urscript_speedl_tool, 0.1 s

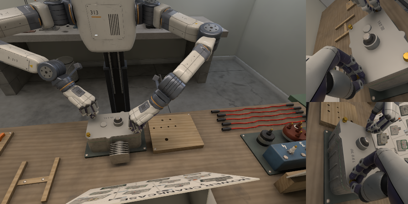R -250 486 502, 4 100 -3, 93 -5 -37, 2, tips 15 40 123, 24 57 126, 6 57 125, -10 41 61, -22 40 56. L -42 489 429, -5 100 -1, 95 5 31, 0, tips 17 -42 123, 24 -53 124, 6 -52 124, -10 -43 56, -23 -42 51. Base. Camera 604, 2 63 77, 100 -3 0

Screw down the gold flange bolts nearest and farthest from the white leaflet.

speedl(in_tool([0.005, 0.005, 0.004, 0.00, -0.06, 1.52]), a=5) # right
rq_move(255) # right
set_thumb([-0.002, 0.017, -0.007]) # right
set_index([0.000, 0.000, 0.000]) # right
set_middle([0.000, 0.000, 0.000]) # right
set_ring([0.001, 0.004, -0.017]) # right
set_little([0.004, 0.009, -0.013]) # right
speedl(in_tool([-0.007, -0.001, 0.000, 0.02, 0.06, 1.51]), a=5) # left
rq_move(255) # left
set_thumb([-0.001, 0.015, 0.005]) # left
set_index([-0.004, -0.011, 0.007]) # left
set_middle([0.005, -0.010, 0.005]) # left
set_ring([0.000, 0.005, 0.023]) # left
set_little([-0.002, 0.002, 0.014]) # left
set_base([0.000, 0.000, 0.00])
